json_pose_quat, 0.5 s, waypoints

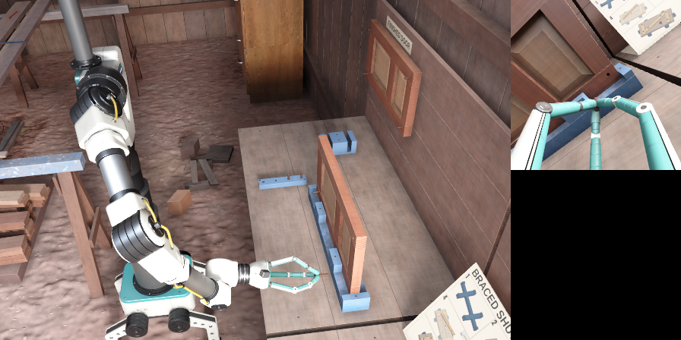R 584 -430 831, 98 0 -19, -17 -36 -92, 2, tips 0 -6 198, 6 3 199, -9 5 199. Base. Camera 379 -1345 1972, 4 79 -62, 99 -9 -5
{"arm": {"position": [0.584, -0.430, 0.831], "rotation": [0.363, -0.634, 0.437, -0.525], "gripper": 0.002, "thumb": [0.000, -0.006, 0.198], "index": [0.006, 0.003, 0.199], "middle": [-0.009, 0.005, 0.199]}, "base": [0.000, 0.000, 0.000]}

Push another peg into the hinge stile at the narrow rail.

{"arm": {"position": [0.625, -0.478, 0.827], "rotation": [0.410, -0.580, 0.405, -0.576], "gripper": 0.000, "thumb": [0.000, 0.002, 0.195], "index": [-0.007, -0.003, 0.194], "middle": [0.006, -0.003, 0.193]}}
